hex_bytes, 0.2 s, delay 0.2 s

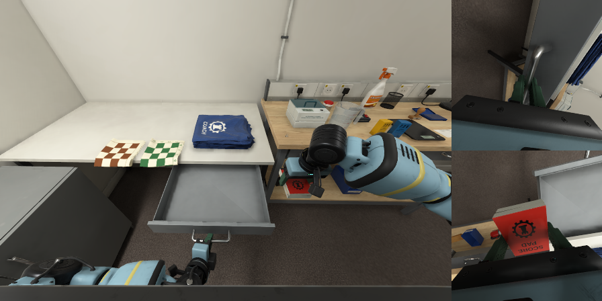R 235 424 311, 1 98 21, -100 1 -1, 73. L -60 642 203, 18 56 81, 1 -82 57, 12. Base. Head 0 42. Camera 1415, 0 67 74, 100 0 0

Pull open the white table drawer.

8008008008008008006B57F37E37D7800800800FF6800800800800800
